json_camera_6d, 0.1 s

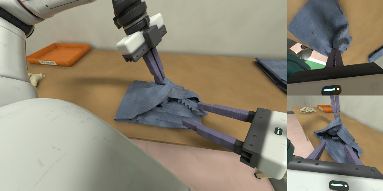R 162 59 303, -59 -17 79, 75 -49 45, 81. L 61 -56 334, 45 63 64, 63 -73 27, 4. Base. Head 35 48. Camera 1184, 0 -67 -74
{"right": {"position": [0.162, 0.059, 0.303], "rotation": [-0.312, -0.853, -0.419, 0.748, -0.493, 0.445], "gripper": 0.081}, "left": {"position": [0.061, -0.056, 0.334], "rotation": [-0.634, -0.283, 0.720, 0.632, -0.726, 0.271], "gripper": 0.004}, "base": [0.000, 0.000, 0.000], "head": [0.611, 0.837]}

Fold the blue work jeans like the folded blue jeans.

{"right": {"position": [0.163, 0.060, 0.302], "rotation": [-0.311, -0.853, -0.418, 0.749, -0.491, 0.445], "gripper": 0.081}, "left": {"position": [0.059, -0.058, 0.332], "rotation": [-0.702, -0.206, 0.681, 0.564, -0.745, 0.356], "gripper": 0.000}, "base": [0.000, 0.000, 0.000], "head": [0.611, 0.837]}
